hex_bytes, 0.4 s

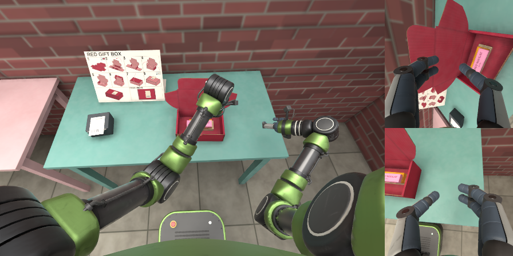R 363 708 440, -14 75 64, 98 3 18, 36, tips 0 -27 146, 12 26 147, -12 26 147. L 92 630 504, 2 69 73, 5 73 -69, 39, tips 0 29 145, 12 -27 146, -12 -28 146. Base. Camera 906, 0 86 50, 100 0 0

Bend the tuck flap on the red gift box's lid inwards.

965699A0897189360EB7380080080080080080080080080059455988AA0F80A887AE8800800800800800800800800800800800800
